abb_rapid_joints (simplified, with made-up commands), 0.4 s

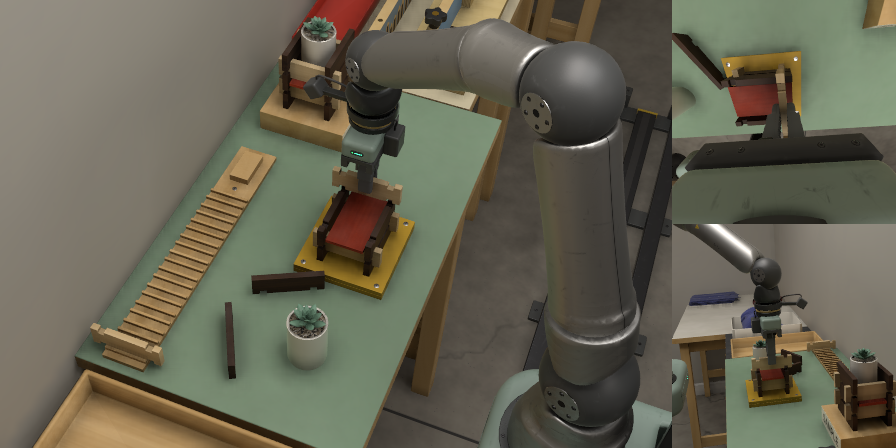R joints 24 13 -10 113 3 55 -35, 408 -234 116, 0 0 -100, 1 -100 0, 8. Torso joints 457. Camera 113 688 1135, 23 -61 -76, -93 -37 2
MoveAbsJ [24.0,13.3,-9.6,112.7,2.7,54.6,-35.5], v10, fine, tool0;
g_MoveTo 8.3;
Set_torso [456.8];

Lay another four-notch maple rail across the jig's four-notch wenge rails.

MoveAbsJ [23.9,13.4,-9.7,112.8,2.8,54.3,-35.3], v10, fine, tool0;
g_MoveTo 0.3;
